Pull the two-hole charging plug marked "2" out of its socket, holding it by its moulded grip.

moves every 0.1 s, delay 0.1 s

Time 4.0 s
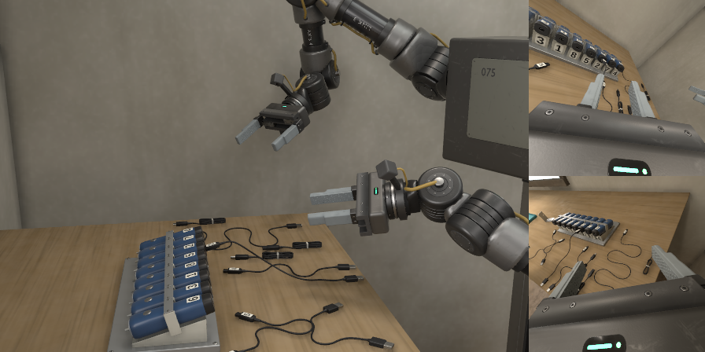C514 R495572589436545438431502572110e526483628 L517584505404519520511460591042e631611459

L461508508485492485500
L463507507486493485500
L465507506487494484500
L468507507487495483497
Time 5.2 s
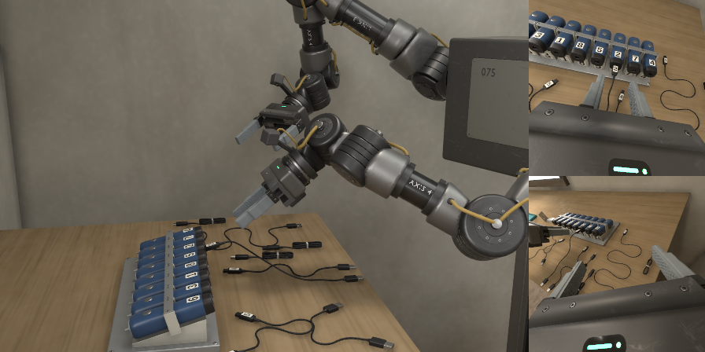C514 R495572589436545438431502572110e525483628 L488591512424564489485500599039e590586485

hold
L493506499500500500497
L486512497500500500491
L479518495
L478519495
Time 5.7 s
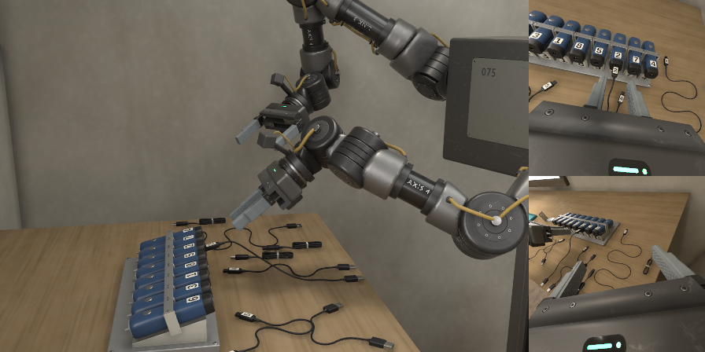C514 R495572589436545438431502572110e526483628 L485593511424564489485500599030e589584484

L481517496
L485513498
L488509499
L490508499
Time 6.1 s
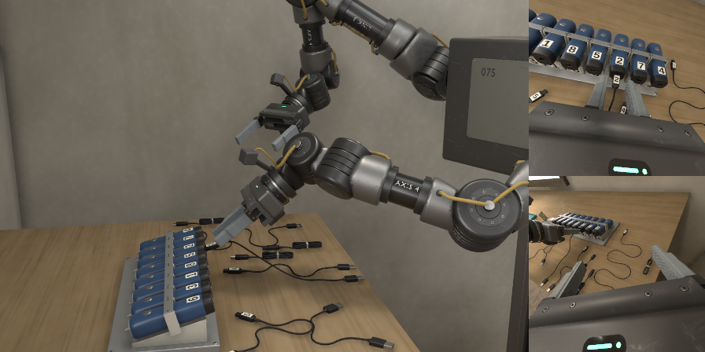C514 R495572589436545438431502572110e526483628 L478599510424564489485500599030e586580483

hold
L498502499
hold
L500500500500500500470
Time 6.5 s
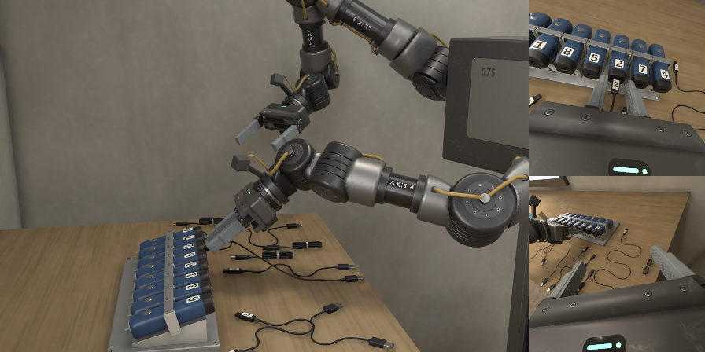C514 R495572589436545438431502572110e526483628 L475602509424564489485500599030e585578484

hold
hold
hold
hold
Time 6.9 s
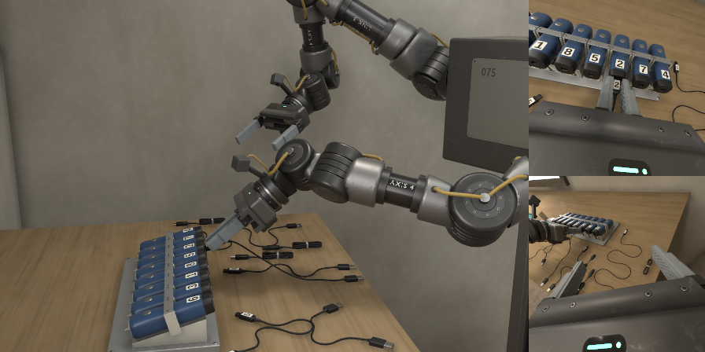C514 R495572589436545438431502572110e525483628 L475602509424564489485500599013e585578484

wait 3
L502499501
L504498501
L507497501e504508500
L511497502
L513496503
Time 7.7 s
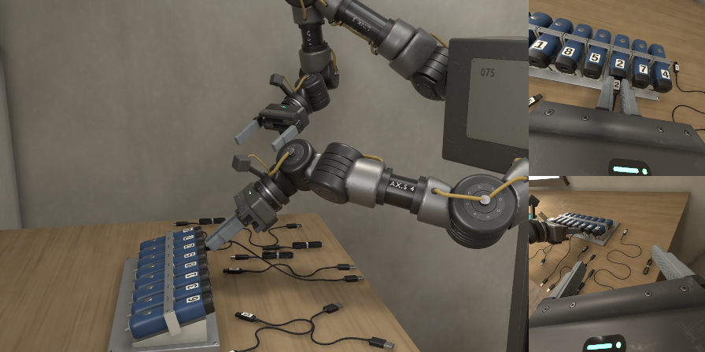C514 R495572589436545438431502572110e526483628 L476601509424564489485500599012e586580484

L514495503
L512496501
L509499500
L506500500
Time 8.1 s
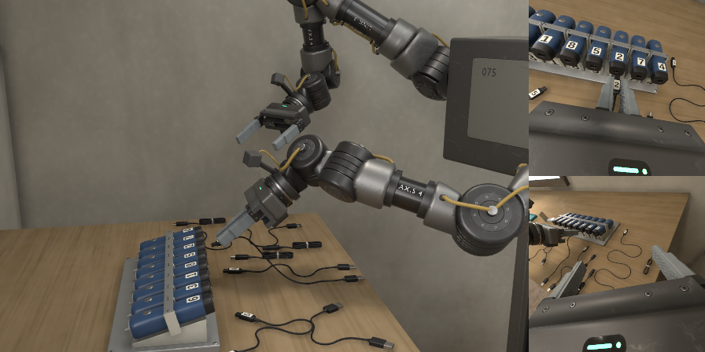C514 R495572589436545438431502572110e526483628 L481600510424564489486500599012e589583483

hold
hold
hold
hold
